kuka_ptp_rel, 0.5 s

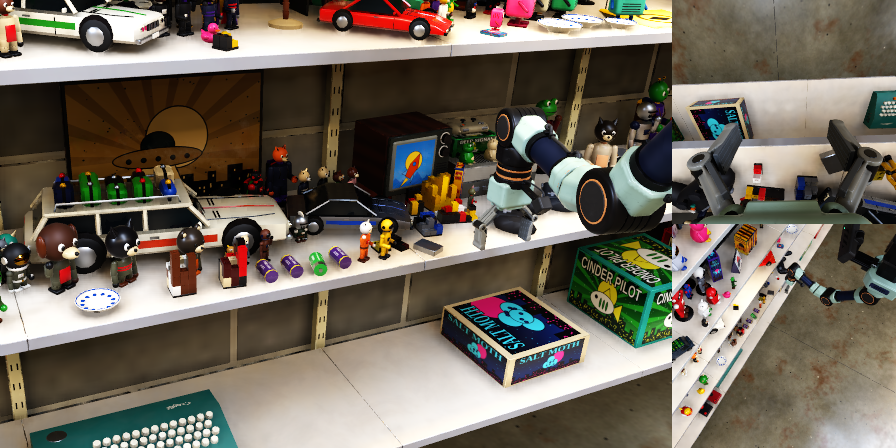R joints 11 29 69 0 -98 -11, 501 -99 53, 0 0 -100, 0 100 0, 96. Torso joints 398. Base. Camera -547 840 713, 79 -44 -42, -46 -89 6

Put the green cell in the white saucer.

PTP_REL {A1 -0.10, A2 -0.05, A3 0.36, A4 0.00, A5 -0.31, A6 0.10}
SET_torso({t1 -10.5})
